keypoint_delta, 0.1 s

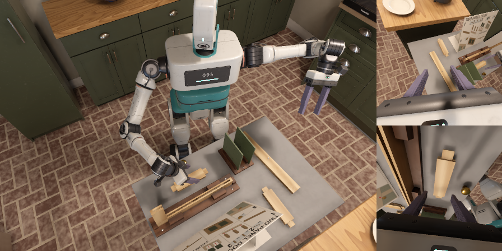R -1 1099 458, 48 85 23, -50 5 87, 78. L 497 821 619, -16 84 -52, -93 -30 -19, 73. Base. Camera 1171, -2 83 56, 100 2 0

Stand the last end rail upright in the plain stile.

R503509499499502507501494508 L500500500 B500500500
